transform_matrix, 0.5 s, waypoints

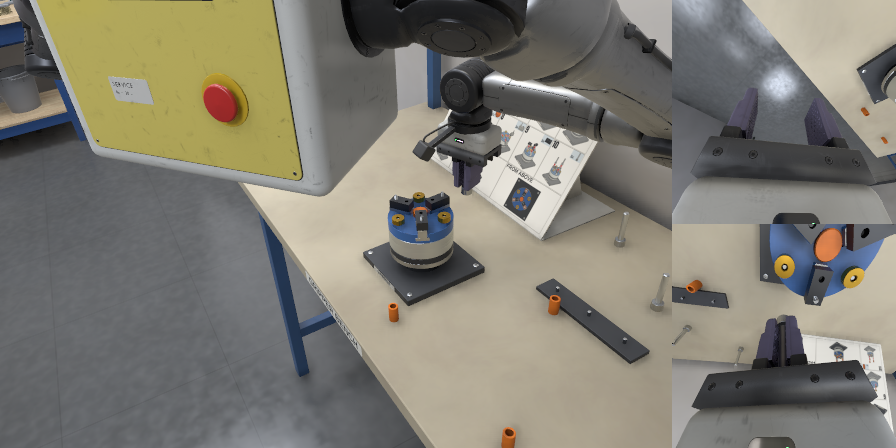R 390 -143 185, 0 0 -100, 31 95 0, 9. L 348 261 229, 0 0 -100, -1 -100 0, 60. Base. Camera -427 -365 698, 70 43 -58, 45 -88 -11
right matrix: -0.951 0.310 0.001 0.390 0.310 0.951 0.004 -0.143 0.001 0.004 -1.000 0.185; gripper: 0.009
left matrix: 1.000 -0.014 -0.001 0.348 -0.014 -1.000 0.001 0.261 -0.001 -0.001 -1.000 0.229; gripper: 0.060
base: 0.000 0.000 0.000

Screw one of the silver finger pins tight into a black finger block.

right matrix: -0.994 0.107 -0.001 0.388 0.107 0.994 0.002 -0.099 0.001 0.002 -1.000 0.191; gripper: 0.000
left matrix: 1.000 -0.014 0.000 0.348 -0.014 -1.000 0.001 0.261 0.000 -0.001 -1.000 0.229
